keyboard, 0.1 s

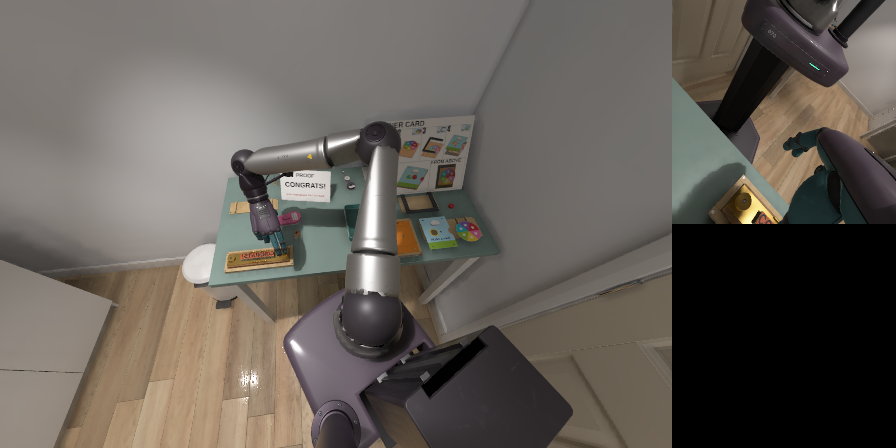R -184 639 383, 0 100 0, 36 0 -93, 96, tips 15 -12 123, 24 106 124, 6 106 125, -10 41 66, -21 39 59. Base. Head -32 56. Camera 790, 0 83 56, 100 0 0

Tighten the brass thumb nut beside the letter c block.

esc
